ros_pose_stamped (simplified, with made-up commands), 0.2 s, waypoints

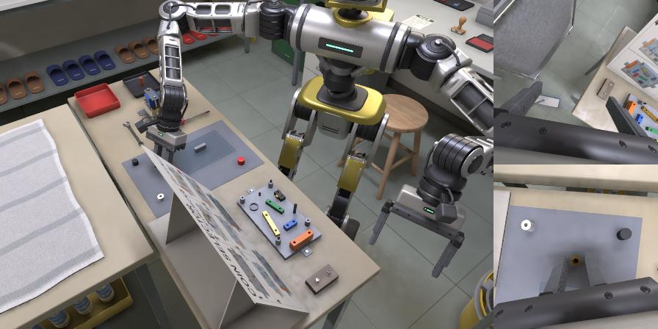R 476 -367 22, 41 -5 -91, -12 -99 0, 29. L 551 299 181, 47 -5 -88, -11 -99 0, 110. Base. Camera 1008 202 803, -61 -33 -73, -47 88 0
right_pose: {position: {x: 0.4764, y: -0.3671, z: 0.0218}, orientation: {x: 0.975, y: -0.061, z: 0.213, w: 0.012}}
right_gripper: {position: 0.0289}
left_pose: {position: {x: 0.5515, y: 0.2994, z: 0.1812}, orientation: {x: 0.969, y: -0.052, z: 0.242, w: 0.015}}
left_gripper: {position: 0.1100}
base: {forward: 0.0000, left: 0.0000, turn_left: 0.000}

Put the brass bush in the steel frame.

right_pose: {position: {x: 0.4764, y: -0.3671, z: 0.0198}, orientation: {x: 0.975, y: -0.061, z: 0.213, w: 0.012}}
left_pose: {position: {x: 0.5518, y: 0.2998, z: 0.1806}, orientation: {x: 0.968, y: -0.051, z: 0.245, w: 0.014}}
base: {forward: -0.0001, left: 0.0001, turn_left: 0.000}
